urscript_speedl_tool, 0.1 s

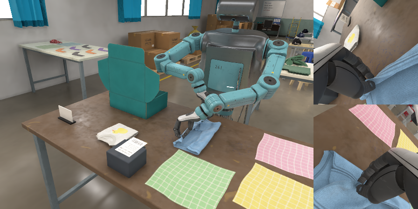R 276 516 1003, -10 99 8, 75 13 -64, 0, tips 16 42 122, 21 56 124, 4 54 124. L 138 559 866, -18 97 -18, 95 12 -31, 0, tips 15 -40 123, 21 -55 124, 4 -55 124. Base. Camera 1395, 1 42 91, 100 -3 0

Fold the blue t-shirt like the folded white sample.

speedl(in_tool([0.010, 0.060, 0.091, 0.13, -0.02, -0.11]), a=5) # right
rq_move(255) # right
set_thumb([0.000, 0.000, 0.000]) # right
set_index([0.000, 0.000, 0.000]) # right
set_middle([0.000, 0.000, 0.000]) # right
speedl(in_tool([0.003, 0.015, 0.023, 0.10, 0.03, 0.02]), a=5) # left
rq_move(254) # left
set_thumb([0.000, 0.000, 0.000]) # left
set_index([0.000, 0.000, 0.000]) # left
set_middle([0.000, 0.000, 0.000]) # left
set_base([0.000, 0.000, 0.00])
